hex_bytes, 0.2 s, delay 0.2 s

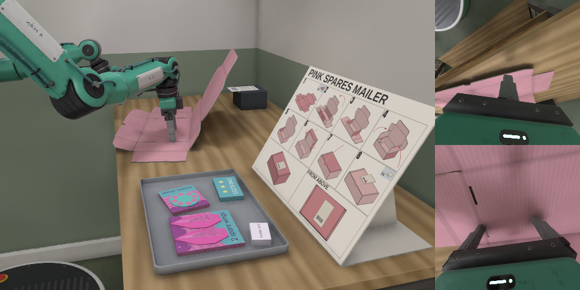R -148 421 1207, 9 100 1, -7 0 100, 110. L -358 369 1399, 43 90 -1, 39 -18 90, 0. Base. Camera 436, 0 36 93, 100 0 0

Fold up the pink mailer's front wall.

8008008008008008000117476D886F75E7BEBC0FFF800800800
